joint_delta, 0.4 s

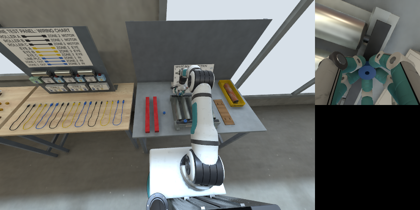R joints 7 59 67 0 54 27, 731 -78 103, 0 0 -100, 83 -56 0, 20, tips 0 -19 147, 17 -6 147, 11 14 147, -11 14 146, -18 -6 147. Torso joints 768. Base. Camera 17 183 886, 60 -3 -80, -6 -100 0

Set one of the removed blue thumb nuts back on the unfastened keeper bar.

R499499505498493999485t500515492i483508490m489483488r511484489l519503490 B500500500
